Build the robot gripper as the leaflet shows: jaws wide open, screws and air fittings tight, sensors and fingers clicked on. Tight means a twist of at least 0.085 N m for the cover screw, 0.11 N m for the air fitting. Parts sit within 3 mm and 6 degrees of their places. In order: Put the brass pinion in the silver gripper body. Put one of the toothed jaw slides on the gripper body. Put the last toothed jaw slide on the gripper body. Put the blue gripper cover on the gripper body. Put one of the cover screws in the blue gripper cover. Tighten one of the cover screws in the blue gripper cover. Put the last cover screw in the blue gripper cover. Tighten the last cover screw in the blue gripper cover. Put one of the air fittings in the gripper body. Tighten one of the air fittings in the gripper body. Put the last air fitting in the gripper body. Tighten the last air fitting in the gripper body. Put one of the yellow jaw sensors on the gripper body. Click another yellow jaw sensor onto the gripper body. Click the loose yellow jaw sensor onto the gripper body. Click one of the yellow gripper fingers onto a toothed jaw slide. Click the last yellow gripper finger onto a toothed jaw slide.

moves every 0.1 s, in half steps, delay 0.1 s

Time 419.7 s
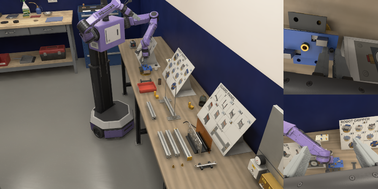C533 R488646776579557523527500404094e387641709 L502766801500600500475500597014e527670870

L491500511500334500500
L488500508499332498500
L487500506499332498500
L487500502500332500500
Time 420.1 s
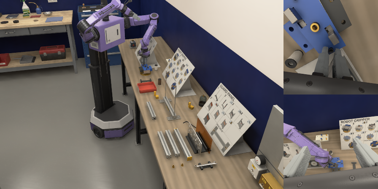C533 R488646776579557523527500404094e388641709 L501766802500600500409500542014e527676874

L487500499500340500500e501536509
L490500499500382500500
L496500501500438500486
L501500502500518500500
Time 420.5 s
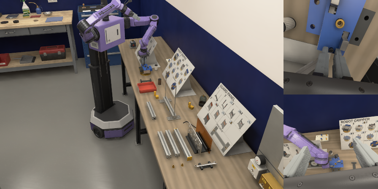C533 R488646776579557523527500404094e387641709 L499766802500600500406500466013e527680875

L506500501500586500500
L510500501500634500500
L513500498500658500500
L511500495500666500500
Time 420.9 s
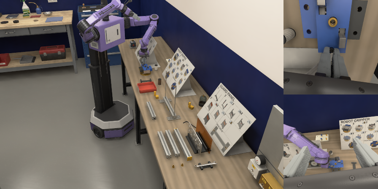C533 R488646776579557523527500404094e387641709 L500766803500600500400500506008e527679875

L512500492500666500500e500472486
L508500490500668500500
L507500488500668500500
L504500488500668500500
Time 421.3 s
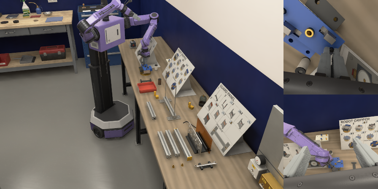C533 R488646776579557523527500404094e388641709 L502766802500600500433500574008e527674873

L501500487500660500500
L501500490500618500500
L498500494500562500510
L498500501500480500506
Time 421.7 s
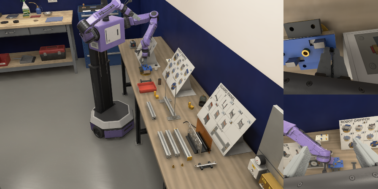C533 R488646776579557523527500404094e388641709 L503766800500600500515500599008e527669869

L500500507500412500500
L499500513500366500500e503532529
L497500514500344500500
L493500512500336500500
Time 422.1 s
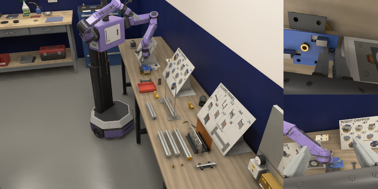C533 R488646776579557523527500404094e388641709 L502766801500600500475500597014e527670870

L491500511499332498500
L488500508499332498500
L487500506500332500500
L488500503500332500500
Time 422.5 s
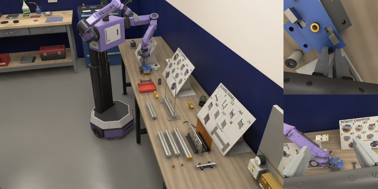C533 R488646776579557523527500404094e388641709 L501766802500600500409500542014e527676874

L488500501500340500500
L490500499500382500500e501528504
L494500499500438500486
L500500500500518500500
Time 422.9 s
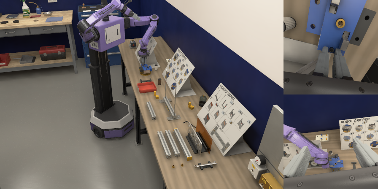C533 R488646776579557523527500404094e388641709 L499766802500600500406500466013e527680875

L507500500500588500500
L510500501500634500500
L513500498500658500500
L511500495500664500500
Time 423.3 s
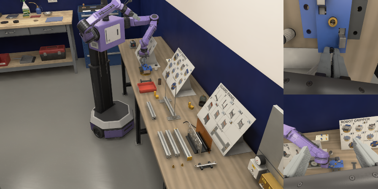C533 R488646776579557523527500404094e388641709 L500766803500600500400500496008e527679875

L512500492500666500500e500472486
L509500489500668500500
L507500488500668500500
L503500486500668500500
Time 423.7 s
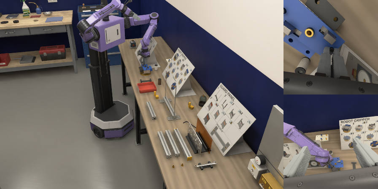C533 R488646776579557523527500404094e388641709 L502766802500600500441500581008e527674873

L500500486500660500500
L498500489500618500500
L498500494500570500500
hold
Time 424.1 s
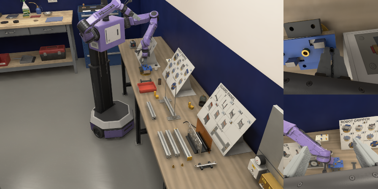C533 R488646776579557523527500404094e388641709 L503766800500600500515500599008e527669868

hold
hold
hold
L498500504500450500510
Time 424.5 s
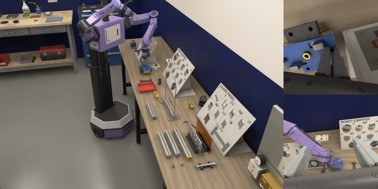C533 R488646776579557523527500404094e387641709 L503766799500600500523500597008e527668868

L498500508500400500506e503524522
L498500511500358500500
L497500514500342500500
L494500513500336500500
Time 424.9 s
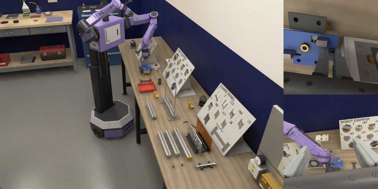C533 R488646776579557523527500404094e387641709 L502766801500600500475500597014e527671870

L491500511500334500500
L488500508500332500500
L487500506499332498500e499538517
L488500503499332498500
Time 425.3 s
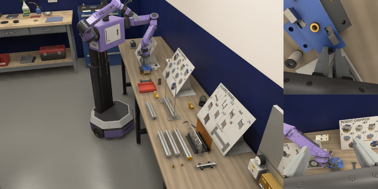C533 R488646776579557523527500404094e388641709 L501766802500600500409500542014e527675873

L487500502500340500500
L490500499500382500500
L494500499500438500486
L502500499500518500500
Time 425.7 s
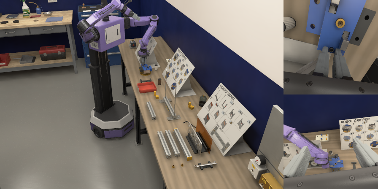C533 R488646776579557523527500404094e388641709 L499766803500600500404500471014e527680876

L507500500500588500500
L512500499500634500500
L512500497500658500500
L513500494500666500500e500470486
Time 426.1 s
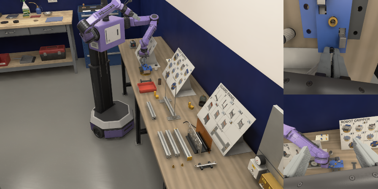C533 R488646776579557523527500404094e388641709 L500766803500600500400500495008e527679875

L511500491500668500500e499472481
L509500489500668500500e501470483
L506500487500668500500e500470478
L503500486500668500500
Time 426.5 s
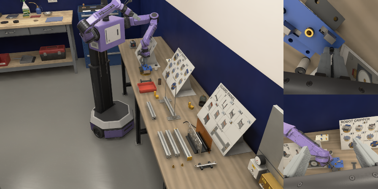C533 R488646776579557523527500404094e388641709 L502766802500600500441500581008e527674873

L500500486500660500500
L498500489500618500500
L497500495500562500510
L498500501500482500506
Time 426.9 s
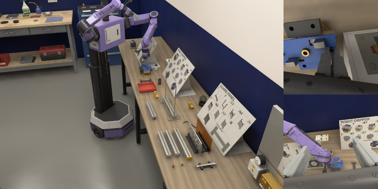C533 R488646776579557523527500404094e387641709 L503766800500600500515500599008e527669868

L498500508500414500500
L499500513500366500500
L497500514500344500500
L493500512500336500500e503534529
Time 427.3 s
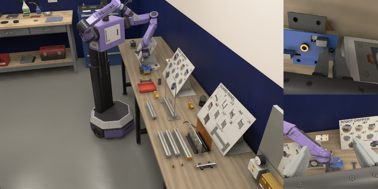C533 R488646776579557523527500404094e387641709 L502766800500600500485500599014e527670869

L491500511500332500500e502536528
L488500508500332500500e501538523
L487500506499332498500e499538517
L487500502499332498500
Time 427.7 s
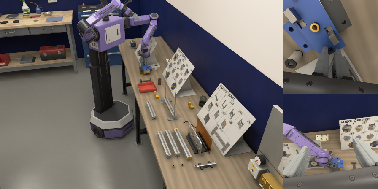C533 R488646776579557523527500404094e387641709 L501766802500600500409500542014e527676874

L488500501499340498500
L490500499500382500500
L494500499500438500486
L501500502500518500500
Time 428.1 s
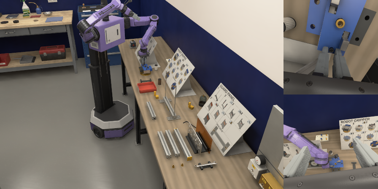C533 R488646776579557523527500404094e388641709 L499766802500600500406500466014e527681875

L507500500500586500500
L510500501500634500500
L513500498500656500500
L511500495500664500500e501470490
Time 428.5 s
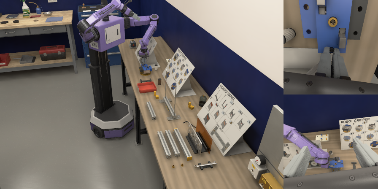C533 R488646776579557523527500404094e388641709 L500766803500600500400500506008e527679875

L512500492500668500500e500470486
L509500489500668500500e501470483
L507500488500668500500e499470477
L503500486500668500500
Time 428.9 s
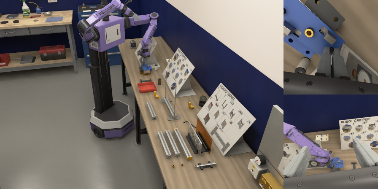C533 R488646776579557523527500404094e388641709 L502766802500600500433500574008e527674873

L500500486500660500500
L498500489500618500500
L498500494500562500510
L498500501500482500506
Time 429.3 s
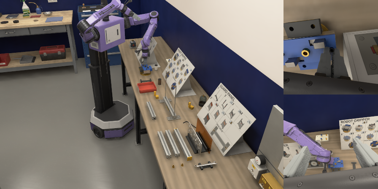C533 R488646776579557523527500404094e388641709 L503766800500600500515500599011e527669868

L500500507500414500500
L499500513500366500500
L497500514500344500500e502536528
L494500513500336500500
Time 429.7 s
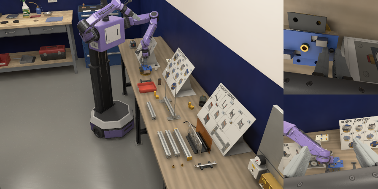C533 R488646776579557523527500404094e387641709 L502766801500600500475500597014e527670869

L491500511500332500500
L488500508500332500500
L487500506500332500500
L488500503500332500500
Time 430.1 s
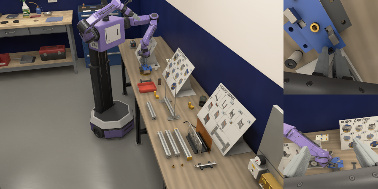C533 R488646776579557523527500404094e388641709 L501766802500600500409500542014e527676874

L488500501499340498500
L490500499502380499500
L494500499502438499486e502518503
L502500499500518500500
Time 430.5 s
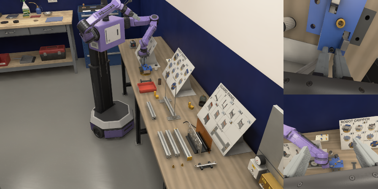C533 R488646776579557523527500404094e388641709 L499766803500600500406500466014e527680875

L506500501500588500500
L510500501500634500500
L513500498500658500500
L511500495500664500500
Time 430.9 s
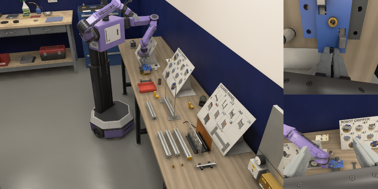C533 R488646776579557523527500404094e388641709 L500766803500600500400500506008e527679875

L512500492500666500500
L508500490500668500500e499470477
L507500488500668500500e499472477
L503500486500668500500e498472472
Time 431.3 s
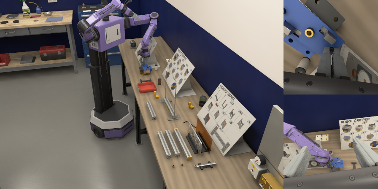C533 R488646776579557523527500404094e388641709 L502766802500600500441500581008e527673872

L501500487500660500500e497472471
L501500490500618500500
L498500494500570500500
L501500497500532500500
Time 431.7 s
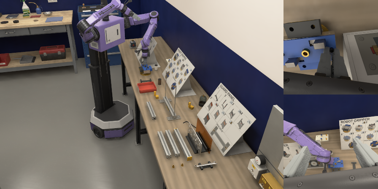C533 R488646776579557523527500404094e387641709 L502766800500600500515500599008e527669868

hold
hold
hold
hold
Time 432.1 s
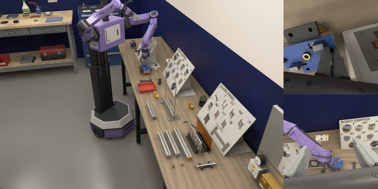C533 R488646776579557523527500404094e387641709 L502766800500600500523500597009e527669868

L502500499500500500510
L502500499500500500506
L500500500
hold
L498500501500492500500
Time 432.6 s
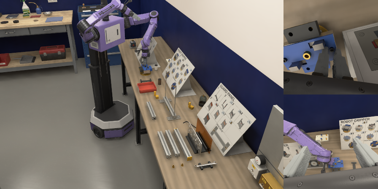C533 R488646776579557523527500404094e387641709 L503766799500600500523500597015e527669868

L499500506500456500500
L500500507500412500500
L499500510500376500500
L498500511499360498500
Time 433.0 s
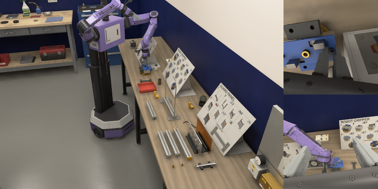C533 R488646776579557523527500404094e387641709 L502766800500600500513500599015e527669868

L496500512500352500500e501534526
L493500512500350500500
L489500509500350500500
L490500507500356500500
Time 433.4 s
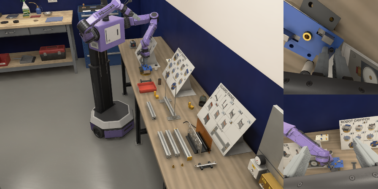C533 R488646776579557523527500404094e387641709 L502766802500600500435500576015e527674872

L491500504500394500500
L495500503500436500485
L498500501
hold
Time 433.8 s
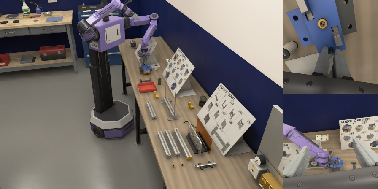C533 R488646776579557523527500404094e388641709 L501766802500600500404500527015e527677874

hold
L500500500500508500500
L502500499500544500500
L506500498500588500500
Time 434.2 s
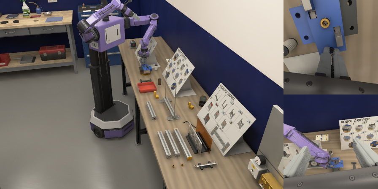C533 R488646776579557523527500404094e388641709 L501766802500600500402500520009e527677875

L508500494500624500500
L509500492500642500500e499476481
L508500490500648500500e499478481
L505500489500650500500
